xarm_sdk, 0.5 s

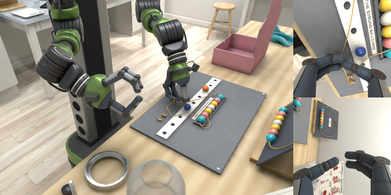R 510 -341 190, 91 41 10, -16 12 98, 12, tips 0 -15 129, 12 14 130, -12 14 131. L 486 -122 23, -1 -2 -100, 91 -42 0, 0, tips 0 7 129, 12 -3 128, -12 -9 131. Base. Camera 805 -717 523, -49 65 -59, 80 60 0
right.set_servo_cartesian([510.3, -341.5, 189.8, 84.3, 10.2, 113.2])
right.set_gripper_position(84)
right.move_thumb(0.0, -15.4, 129.2)
right.move_index(11.5, 14.0, 130.2)
right.move_middle(-11.5, 14.3, 130.7)
left.set_servo_cartesian([485.8, -122.4, 22.7, 180.0, 1.3, 64.9])
left.set_gripper_position(0)
left.move_thumb(0.0, 6.7, 128.9)
left.move_index(11.5, -2.5, 127.9)
left.move_middle(-11.5, -9.0, 131.3)
base.move(0.0, 0.0, 0.0)

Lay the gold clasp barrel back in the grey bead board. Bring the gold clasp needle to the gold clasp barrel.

right.set_servo_cartesian([510.3, -341.7, 189.8, 84.3, 10.2, 113.2])
right.set_gripper_position(85)
right.move_thumb(0.0, -15.4, 129.1)
right.move_index(11.5, 13.9, 130.0)
right.move_middle(-11.5, 14.1, 130.7)
left.set_servo_cartesian([486.6, -127.4, 4.4, 180.1, 1.2, 65.4])
left.move_thumb(0.0, 3.0, 126.7)
left.move_index(11.5, -1.7, 127.2)
left.move_middle(-11.5, 3.0, 122.4)
base.move(0.0, -0.1, 0.0)
